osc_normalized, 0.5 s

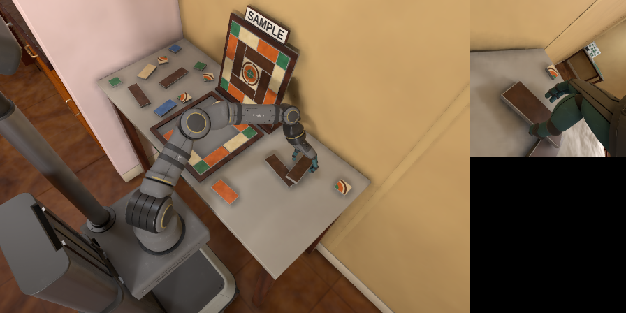R 587 -126 40, -8 0 -100, 18 -98 -2, 58, tips 12 4 104, 18 74 106, 3 75 105. Base. Camera 4 -394 960, 38 41 -83, 74 -67 1

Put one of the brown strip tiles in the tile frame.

[-0.006, -0.002, -0.081, -0.006, 0.010, 0.000, -0.02, 0.000, 0.073, 0.000, 0.000, -0.061, 0.000, 0.000, -0.065, 0.000, 0.000, 0.000, 0.000]
